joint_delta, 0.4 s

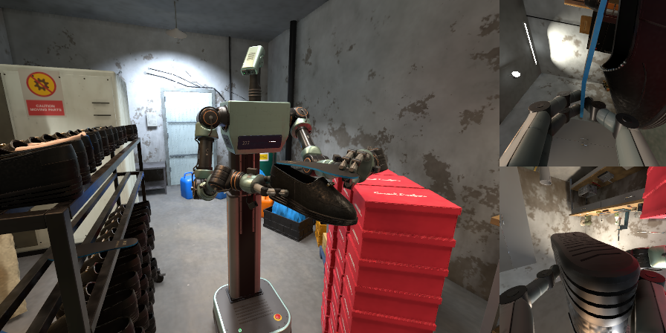R joints 6 8 113 66 -43 -139, 611 -124 213, 78 62 1, -62 78 -3, 60, tips 0 -40 145, 12 38 146, -12 37 146. L joints 45 -9 64 -106 59 119, 735 -46 284, 47 -88 4, -10 -9 -99, 0, tips 0 8 145, 12 -7 146, -12 -8 146. Torso joints 855. Camera 1129 -439 407, -91 35 -21, 36 93 0

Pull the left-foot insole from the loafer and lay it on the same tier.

R499500501501501498485t500534490i500480497m500469491 L468542600500544619501t500485492i500511495m500511495
